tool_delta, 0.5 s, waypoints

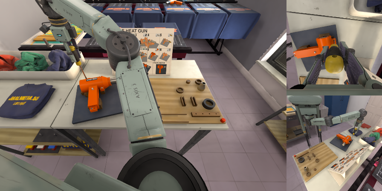R -353 312 522, -7 100 0, -9 0 100, 30. Base. Head 20 50. Camera 536, 0 77 64, 100 0 0

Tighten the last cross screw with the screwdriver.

R501500503498500523492 B500500500
